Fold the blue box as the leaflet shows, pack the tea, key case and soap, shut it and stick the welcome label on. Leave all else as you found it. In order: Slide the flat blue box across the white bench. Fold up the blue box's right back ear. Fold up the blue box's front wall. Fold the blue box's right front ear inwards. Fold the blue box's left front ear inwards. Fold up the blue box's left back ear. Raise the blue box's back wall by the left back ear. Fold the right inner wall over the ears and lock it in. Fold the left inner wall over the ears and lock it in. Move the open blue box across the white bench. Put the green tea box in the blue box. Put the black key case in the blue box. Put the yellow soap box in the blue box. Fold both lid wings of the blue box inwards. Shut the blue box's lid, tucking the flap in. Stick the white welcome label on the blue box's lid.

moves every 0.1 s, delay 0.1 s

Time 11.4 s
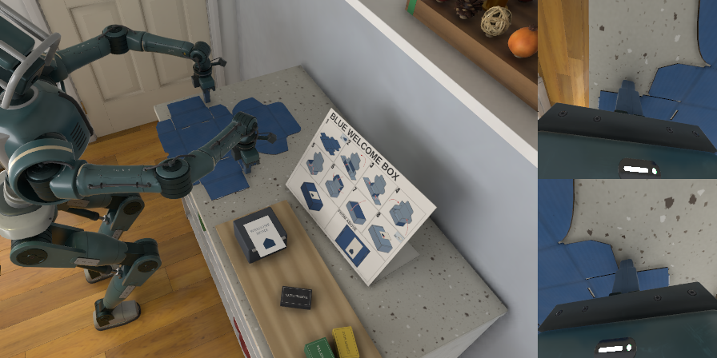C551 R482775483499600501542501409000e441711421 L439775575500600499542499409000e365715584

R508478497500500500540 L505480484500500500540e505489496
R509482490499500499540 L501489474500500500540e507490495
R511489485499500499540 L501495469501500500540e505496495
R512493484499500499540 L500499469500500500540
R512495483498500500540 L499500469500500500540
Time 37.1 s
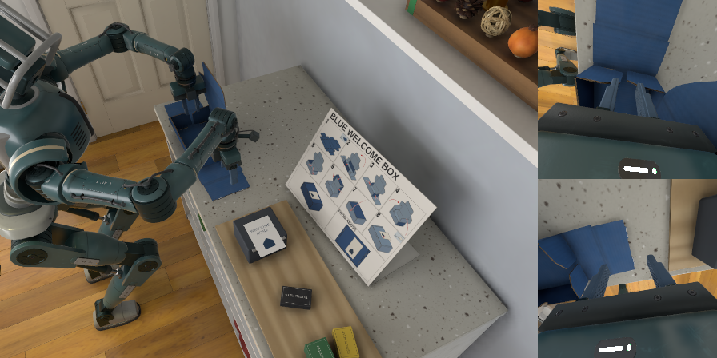C551 R470754458500600500545500411066e436697394 L431759540501600500590499543030e368711581

R513533467499490500500 L497515499
R508523481500493500500
R503508494
hold
hold
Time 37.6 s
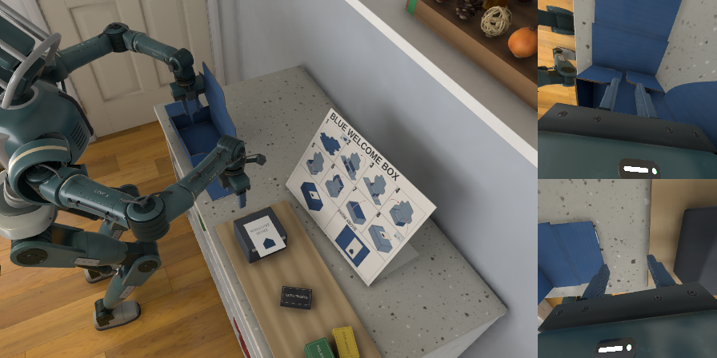C551 R475764447500600500555500416066e433703385 L431759541502600501590498543029e368711582

L497515499499501503500
hold
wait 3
R501513501492499496500e504497509
R500523501485498493500 L497514499
R500522502489498495500
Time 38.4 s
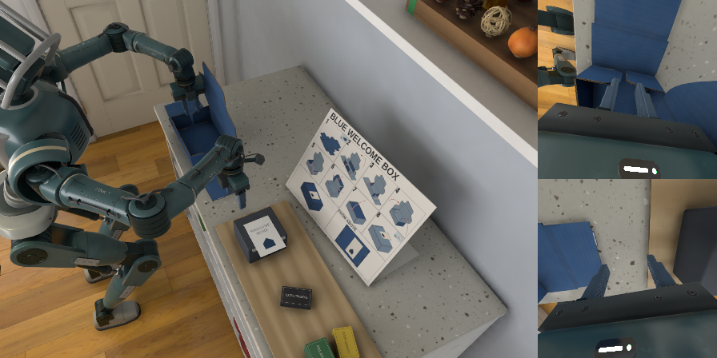C551 R475767447504600492555491417066e434703387 L431759541503600501590497543029e368711582

R500516501 L497514500
R500511501
R500507501
R499504503
R498503505
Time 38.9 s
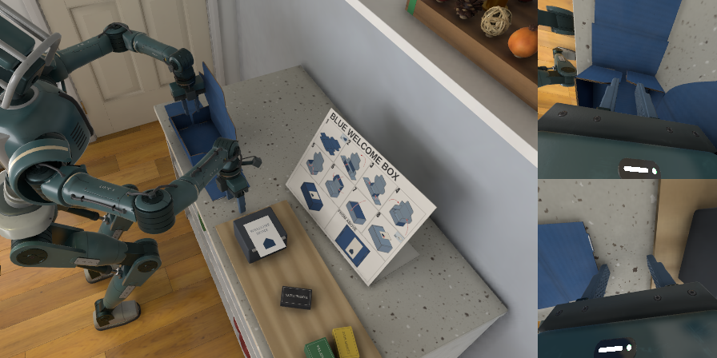C551 R474773447507599486555484418065e436704391 L431759541502600501590497543029e368711582

R498503507
R497502507
R498500506502500496500
R498497504504500492500
R499495503506499490500
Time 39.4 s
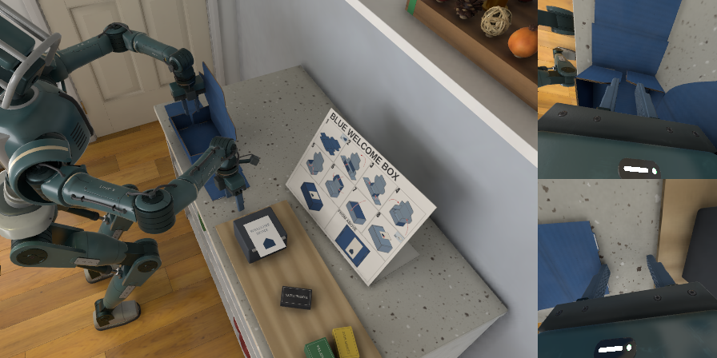C551 R473773449514598488554483418065e435704390 L431759541502600501590498543029e368711582

R499494503506499490500
R499494503506499490500
R499494504506499490500
R498494504506500491500
R498494504506500491500e493496489
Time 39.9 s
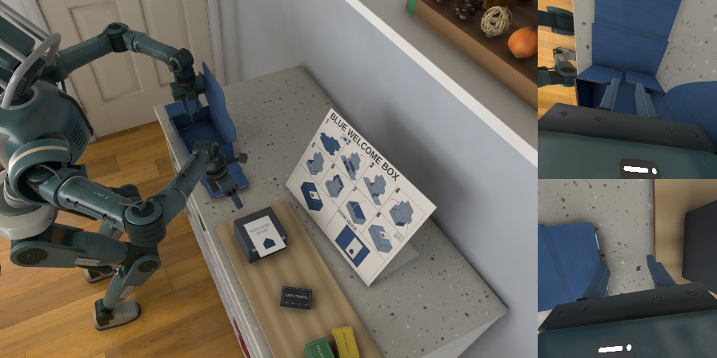C551 R473770449531595497551480416065e432704383 L431759541502600501590498543029e368711582

R497494504506504495500e495497492
R495494504507508500500
R495494504508510502500
R495494505508509502500
R495491507508505503500
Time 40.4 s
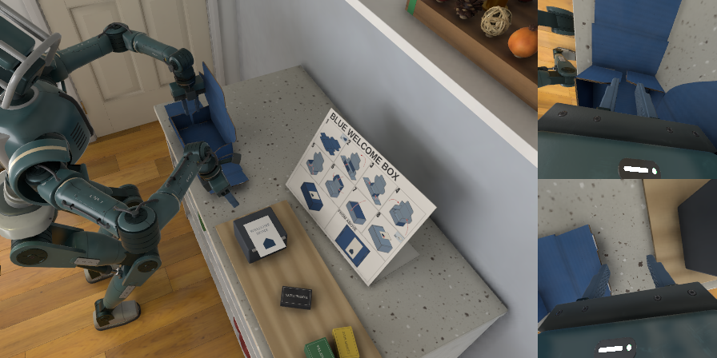C551 R471767449536593502539487409065e429704378 L431759541502600501590498543029e368711582

R496487510507500503500
R496483513507497503500
R495480516507497504500
R492477520
R490474525502500501500
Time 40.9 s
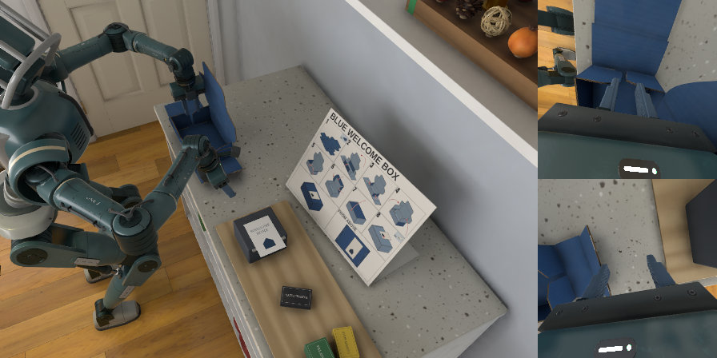C551 R468757456531594514540500408066e428702378 L431759541502600501590497543030e368711582

R488474529e509484518
R487476531
R486481533
R486487535500499500500
R488493537500497500500
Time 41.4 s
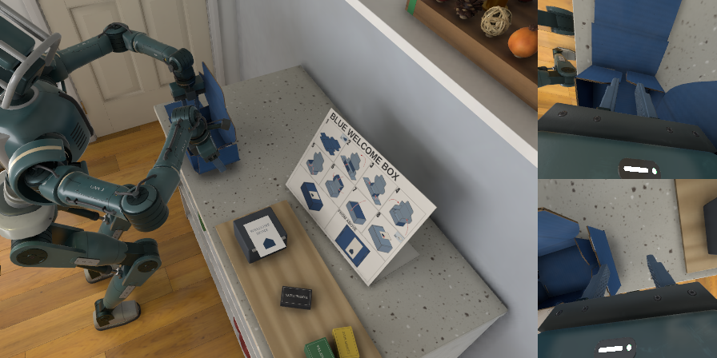C551 R461746470531594514540501408066e433696387 L431759541503600501590497543029e368711582

R492497538499495499500
R492502534e508493531
R491505530501499498500
R491508530502500497500
R492511531502500496500
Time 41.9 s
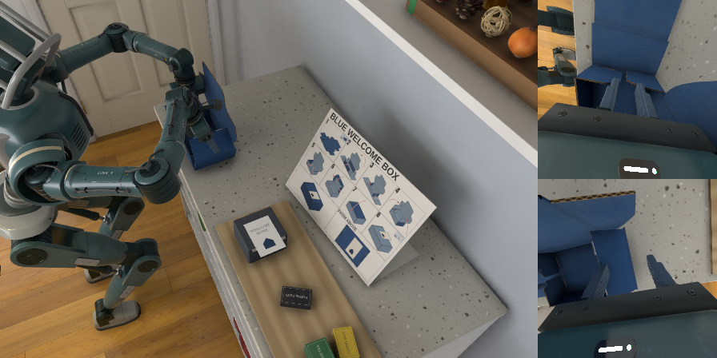C551 R455746489533593516544500410066e438692406 L431759541502600501590498543029e368711582

R496515525502500495500
R501518516503500494500
R504519509504500494500
R506519506503500494500
R507520503502500495500e502508500
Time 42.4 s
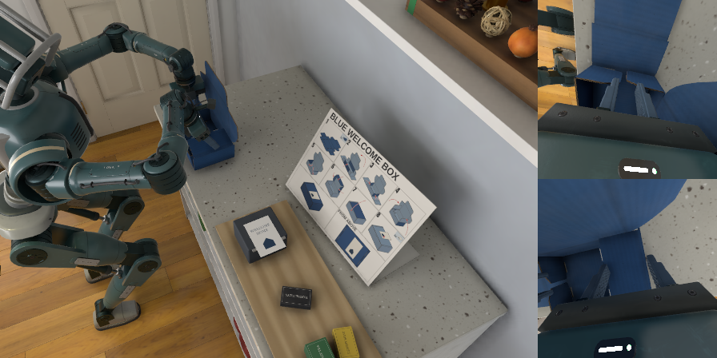C551 R454753497542589520544500410066e440695413 L431759541503600501590497543029e368711582

R506522501502500496500e501507501
R507523498502500496500
R509529495501500497500
R511536491
R513541488
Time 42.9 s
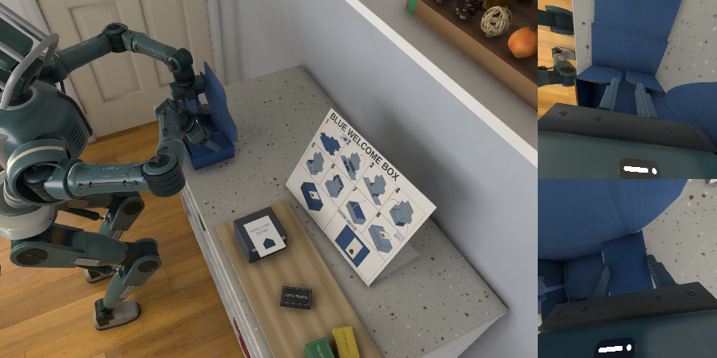C551 R455756498551582526546500411067e440698411 L431759541504600501590497543030e368712582

R504504501500500501500 L504503501500500501500
hold
L501504501
hold
hold
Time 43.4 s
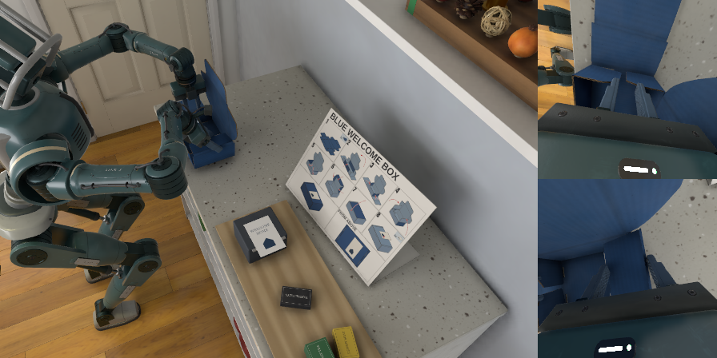C551 R456757498551582526545501411066e440698411 L432759541503600501590496543030e368711582

hold
hold
R500503498503498503488
R500505497505496506500
R500506497507495506500
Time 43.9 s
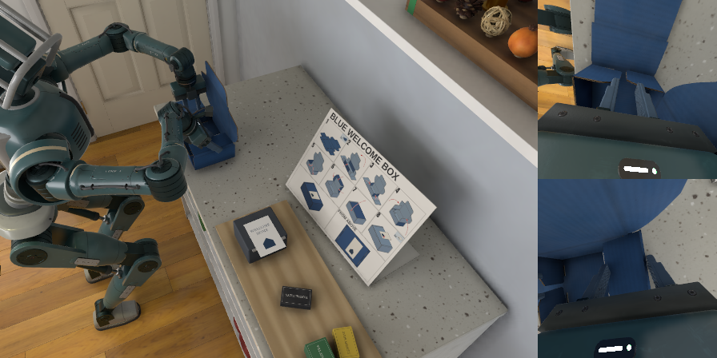C551 R456757497548583529547504412060e440699410 L432759541503600501590497543030e368711581

R500506499508494504500
R499505500505496503500
R499504502
R498504505499500500500
R498504505498501499500e502496511
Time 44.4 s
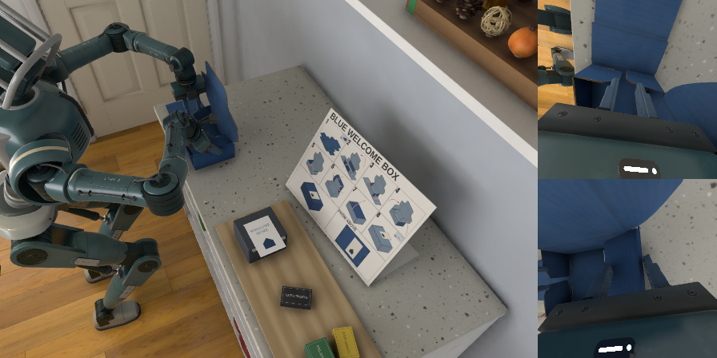C551 R456759498541583539552514416055e439703402 L432759541503600501590497543030e368711581

R499504505497503498500
R499503504496503498500
R500503502497502499500
hold
R500501501
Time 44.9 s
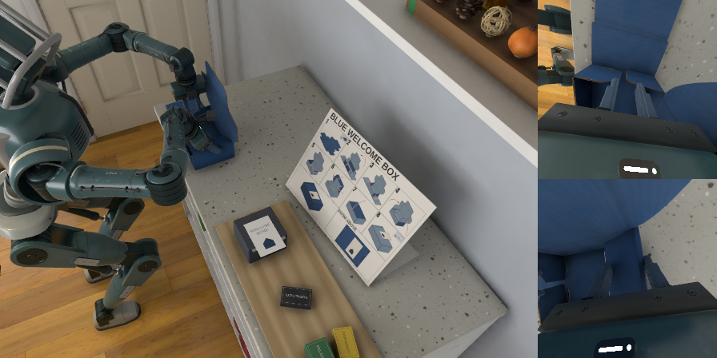C551 R455761499545583533549508413055e440701408 L432759541503600501590497543030e368711581

R500501501
R500502501500500500500
R501506501498501499500
R502511500496503498500
R503513499495504498500
R504512498495503498500
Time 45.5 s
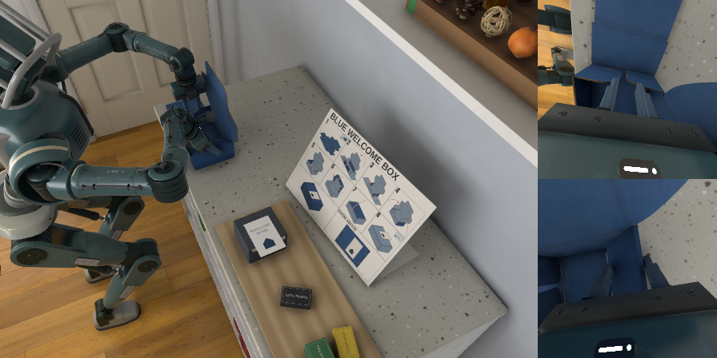C551 R456764499548584527546503411054e441702412 L432759541503600501590497543030e368711581

R505508495497502499500
R506505492
hold
R502501497
hold
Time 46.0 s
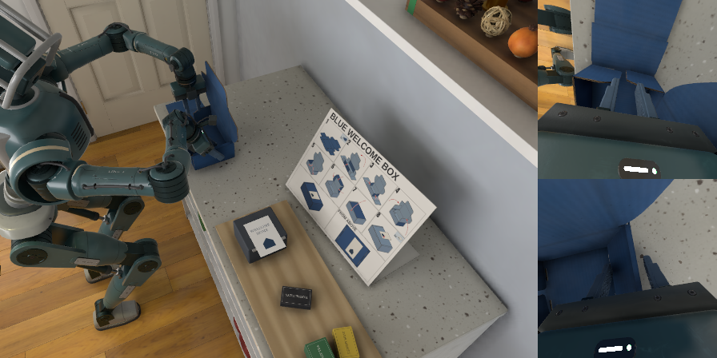C551 R458766497549584524544500410054e441703412 L432759541503600501590497543029e368711581

hold
hold
R501500499500500500460
R501500498500500500460
R501500498499500500460
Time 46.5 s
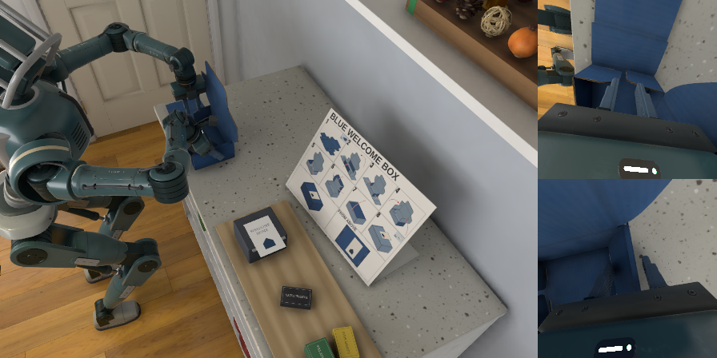C551 R458766496549584525544500410046e441703411 L432759541503600501590497543029e368711581

R502499498499500500460
R502499498
hold
R500500500
R500500500
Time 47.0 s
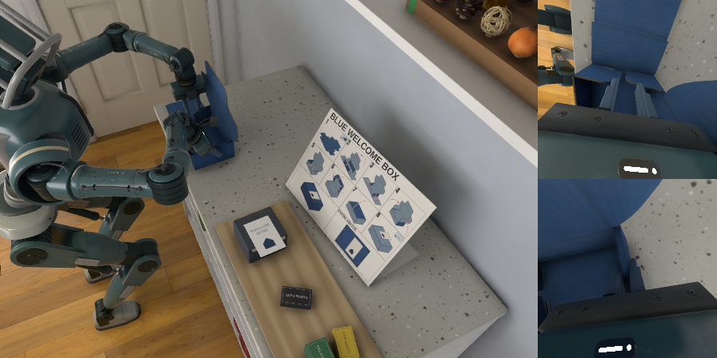C551 R459766495549584523544499410009e441703410 L432759541503600501590497543030e368711581

hold
hold
R499521501501500500507e501509503 L499506500500500501506
R499539501e502517504 L499507500
R498539500500499501507e502519504 L500509500499501501500
R498525499 L501510500
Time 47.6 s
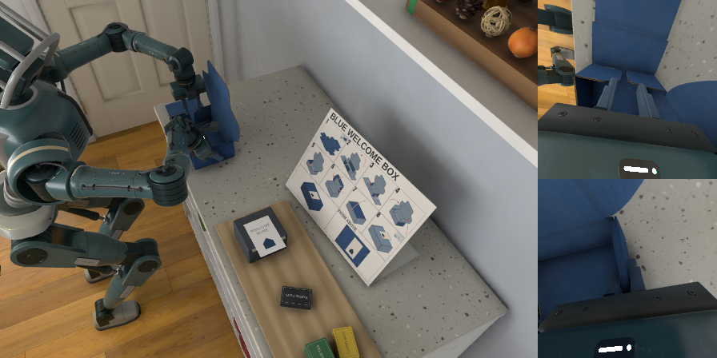C551 R459771495550583525544500410010e441705411 L431759541504600501590496543035e368711581

R498521499500500500500
hold
L501510501
hold
L500508501500501501532
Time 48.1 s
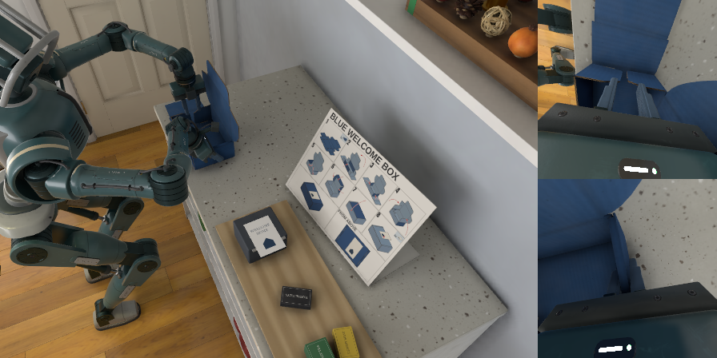C551 R459772495548584523544500410010e441705411 L432759541504600501590496543034e368710582

L497497503500504501500
L492486506499509502500
R500517499 L484483513499520503500
R501515499 L479487521499531503500
R502513499 L479495523500536503500
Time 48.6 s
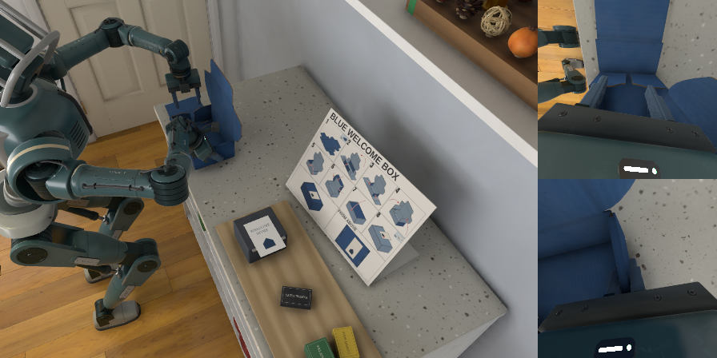C551 R458772495548585523544500410010e441705411 L426753545502600500597498523066e365708584

R502511498 L484499521500536502500
L489502519500536502500
L492505518500536501500
L494506518500537500500
L494506519500537500500
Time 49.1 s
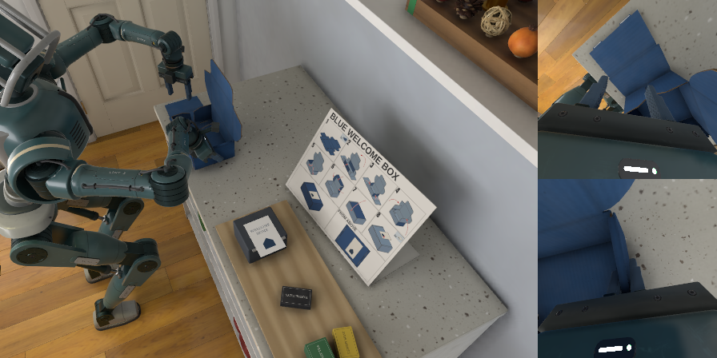C551 R459772495547585524544500410010e441705411 L418753556500600500590500456066e355708591

L493509523500536501500
L491512530500534501500
L488516538500529501500
L485518544500523500500
L485520546499519500500
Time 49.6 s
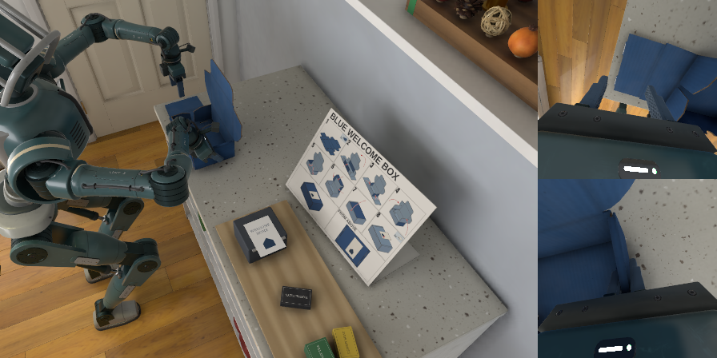C551 R459772495547585524544500410010e441705411 L413759572500600500548500412066e345711596

L486519543500516500500
L491512526500510501500
L497504509
L501501501
hold
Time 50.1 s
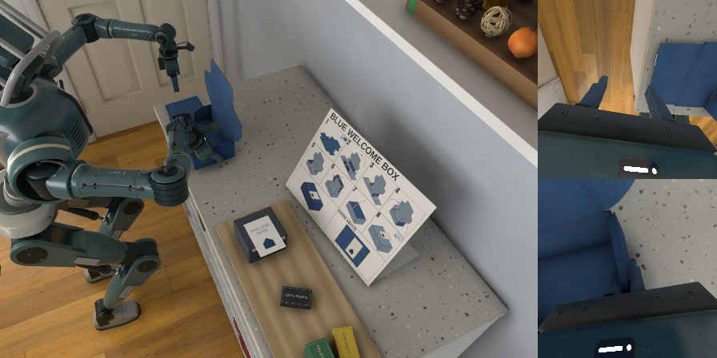C551 R459772495547585524544500410010e441705411 L407765586499600499531499405066e334713599

L501503500501500500500
L498514501502499500500
L496524502503499500500
L497523502502499500500
L500516500
L501510499
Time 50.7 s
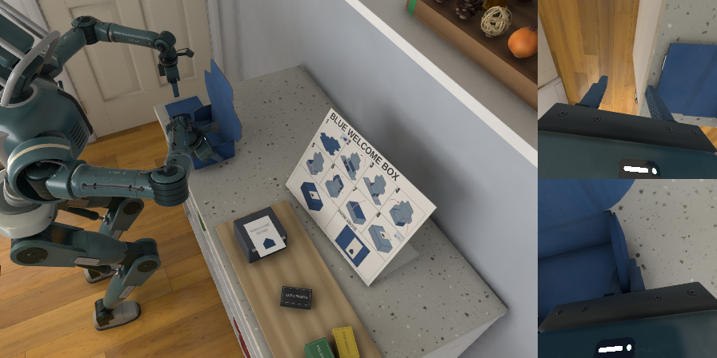C551 R458772495547585524544500410010e441705411 L406773587499600502532502405066e333716599

L502507499
L502504497
L503504496
L504503494
L505503492
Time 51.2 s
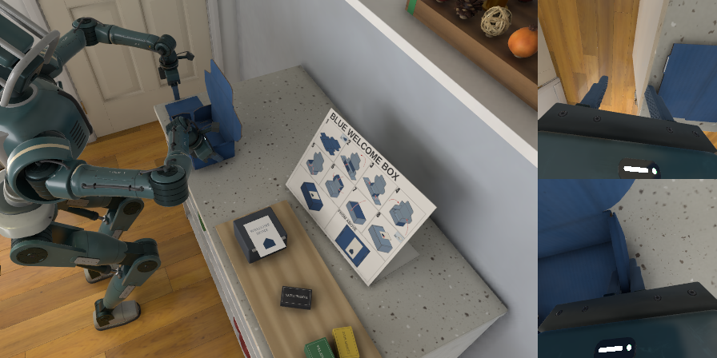C551 R458772495547585523544500410010e441705411 L406775586500600502532502405065e334716599

L504500494502500496500
L502498497504500491500
L501496499505500490500e484495504
L501494499505500490500
L502494500505500490500
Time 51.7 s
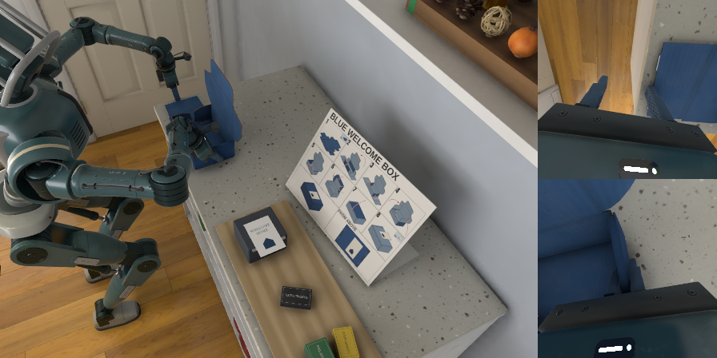C551 R458772495547585524544500410010e441705411 L407774584510599507532504405066e330716600

L501495500505500490500
L501495499505500490500
L501495499504500490500
L500495498501495493500
L499495496498490496500
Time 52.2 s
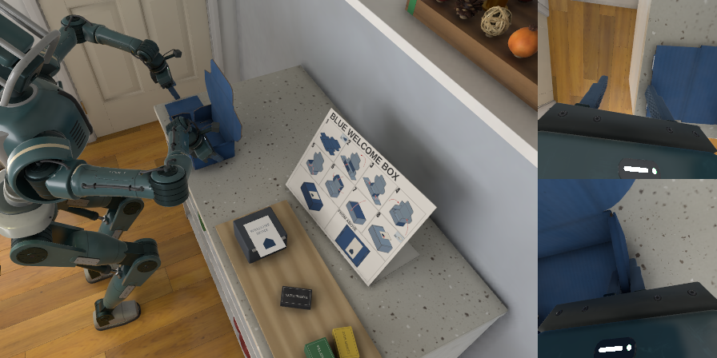C551 R459772495547585524544500410010e441705411 L407771584528594517533507406066e323715601

L499494495496489498500
L499493495496489498500
L501490495497493499500
L503486494
L506481491499500500500
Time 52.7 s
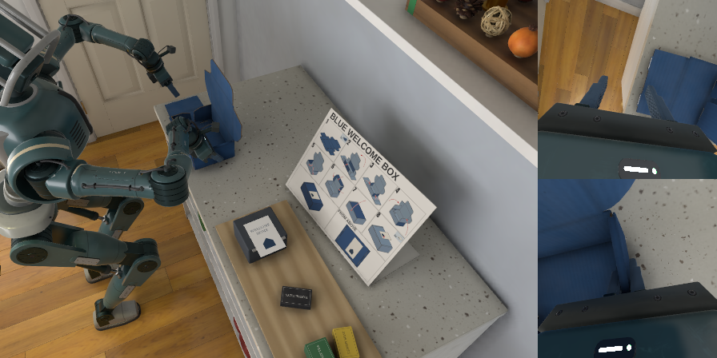C551 R459772495547585523544500410010e441705411 L407767581530594517549500413066e322714601

L507479488
L509476483
L511474478
L514475474
L515478472e530488494
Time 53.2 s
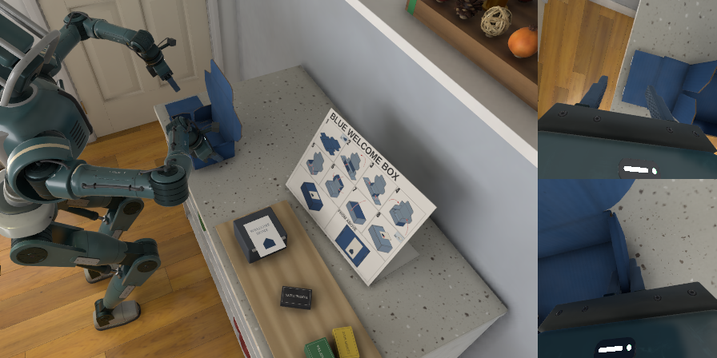C551 R459772495547585523544500410010e441705411 L410754573531594516549499413066e329711600

L516483470
L517487468500501500500
L521492468500503500500
L524497471501505500500
L522502473500504499500
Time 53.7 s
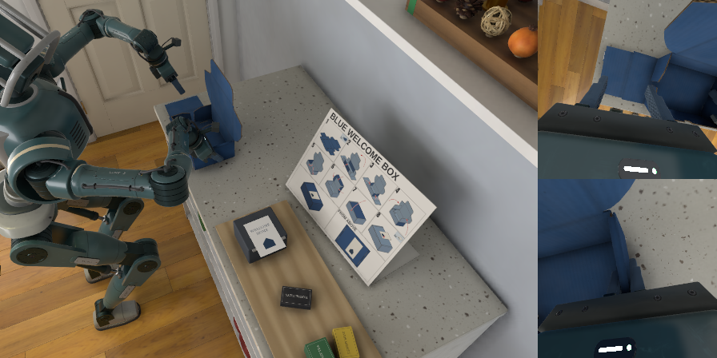C551 R459772495547585523544500410010e441705411 L420745557531594516548499412066e347707595

L518506475498503497500
L518511475495503494500
L520515477493504492500
L518518485493505490500
L513519494494505490500
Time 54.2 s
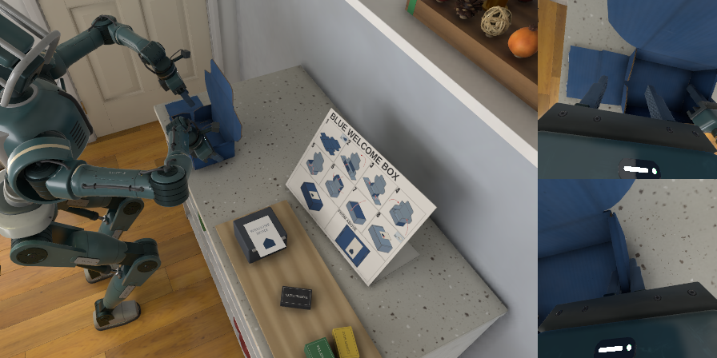C551 R459772495547585523544500410010e441705411 L431750542541591507540489409066e356712590

L509518499497503491500
L507516500501501493500
L507512497504500495500
L507509494505498497500
L506509495506496499500
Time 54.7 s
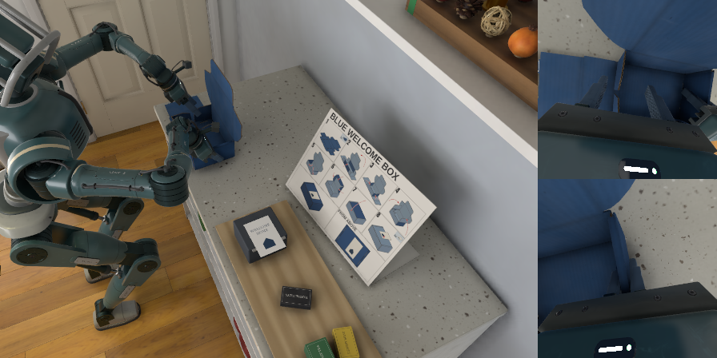C551 R459772495547585523544500410010e441705411 L435757541552585505535484408066e354717591

L503511498508495501500
L501512500508495501500
L500512503508496501500
L498512506506496502500
L496511509504497502500
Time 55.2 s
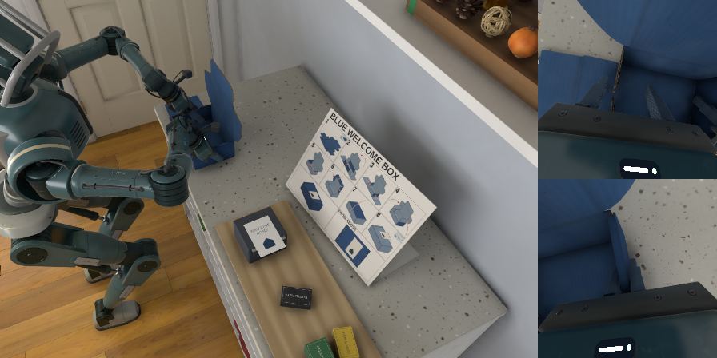C551 R459772495547585523544500410010e441705411 L437763540551583520542496409066e361718586

L496509511
L496506511
L497503506
hold
hold
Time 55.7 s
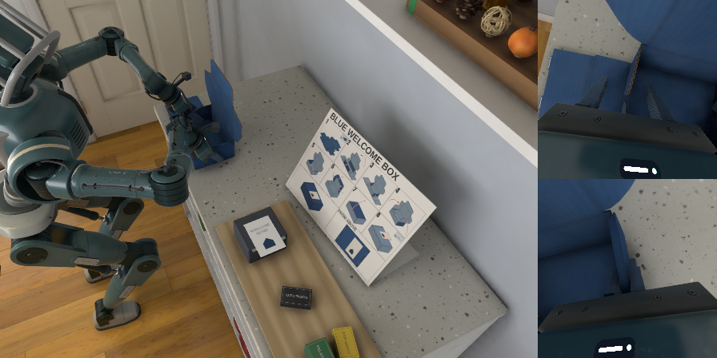C551 R459772495547585523544500410010e441705411 L434767545549584525545500410066e359719588

hold
L497493499496499510500
L492484497491499520500
L489480495489500524500
R502511499 L488480495489500524500
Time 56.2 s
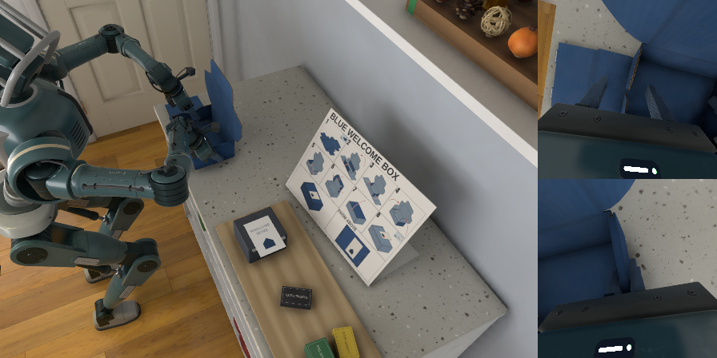C551 R459772495547585524544500410010e441705411 L432762544533593517545501411066e361716587

L485480502489500523500
L481482512490500521500
L479490529493500513500
L478499543497500505500
L476504550
